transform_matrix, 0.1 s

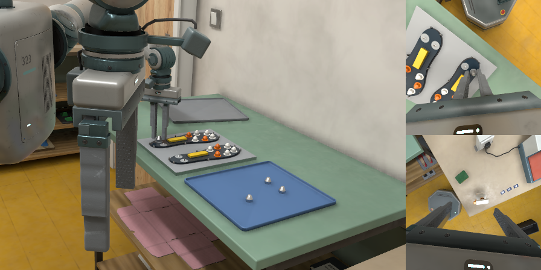R 393 -455 321, 0 0 -100, 0 -100 0, 128. L 322 504 40, 1 0 -100, -98 17 -1, 23. Base. Camera 503 -921 595, -2 93 -36, 100 5 7
right matrix: 1.000 0.000 -0.002 0.393 0.000 -1.000 0.001 -0.455 -0.002 -0.001 -1.000 0.321; gripper: 0.128
left matrix: -0.173 -0.985 0.008 0.322 -0.985 0.173 -0.002 0.504 0.001 -0.008 -1.000 0.040; gripper: 0.023
base: 0.000 0.000 0.000

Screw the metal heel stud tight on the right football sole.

left matrix: 0.126 -0.992 0.007 0.321 -0.992 -0.126 0.000 0.504 0.001 -0.007 -1.000 0.033
